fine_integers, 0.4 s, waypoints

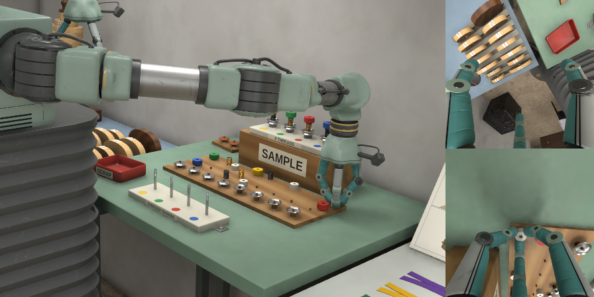R 618 -430 27, 0 0 -100, -90 43 0, 14, tips 0 -13 146, 14 8 147, -13 7 146. L 382 231 260, 0 0 -100, 0 -100 0, 142, tips 0 82 147, 71 -41 147, -71 -41 147. Base. Camera -494 -1268 559, 64 70 -30, 75 -66 4
61789,-43027,2683,-16795,26508,11,1355,0,-1330,14647,1381,781,14677,-1334,722,14626,38200,23064,26049,-31407,-25,35,14210,0,8200,14657,7109,-4104,14653,-7109,-4103,14653,0,0,0

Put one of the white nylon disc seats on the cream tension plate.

61801,-42989,3197,-16779,26512,-11,39,0,176,13777,-590,-383,13337,604,-329,13362,38204,23048,26051,-31414,-25,31,14210,0,8202,14656,7110,-4104,14653,-7109,-4103,14653,-3,4,1
